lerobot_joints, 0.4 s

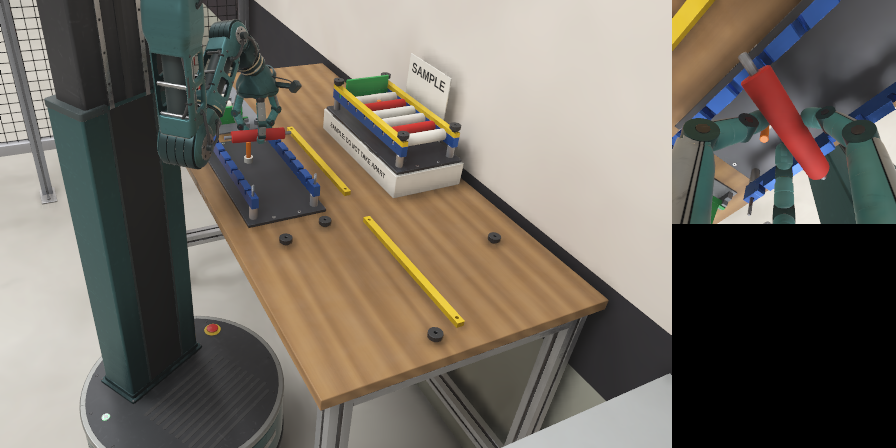R joints -109 -6 135 -21 -96 -160, 35 270 103, 7 -4 -100, -18 -98 3, 34, tips 0 -25 152, 24 14 155, -21 12 152. Torso joints 710. Base. Camera 865 -732 756, -42 70 -57, 83 55 7
{"j1.pos": -109.4, "j2.pos": -6.2, "j3.pos": 135.2, "j4.pos": -21.2, "j5.pos": -95.6, "j6.pos": -160.4, "grip.pos": 23, "thumb_x.pos": 0.0, "thumb_y.pos": -24.6, "thumb_z.pos": 151.5, "index_x.pos": 23.7, "index_y.pos": 13.7, "index_z.pos": 154.9, "middle_x.pos": -21.4, "middle_y.pos": 12.3, "middle_z.pos": 152.2, "t1.pos": 710.1, "forward.pos": 0.0, "left.pos": 0.0, "turn_left.pos": 0.0}

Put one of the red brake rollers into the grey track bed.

{"j1.pos": -112.3, "j2.pos": -5.9, "j3.pos": 132.0, "j4.pos": -17.2, "j5.pos": -92.3, "j6.pos": -164.5, "grip.pos": 13, "thumb_x.pos": 0.0, "thumb_y.pos": -19.7, "thumb_z.pos": 150.0, "index_x.pos": 12.7, "index_y.pos": 7.7, "index_z.pos": 151.0, "middle_x.pos": -15.2, "middle_y.pos": 8.4, "middle_z.pos": 149.7, "t1.pos": 710.2, "forward.pos": -0.1, "left.pos": 0.0, "turn_left.pos": 0.0}
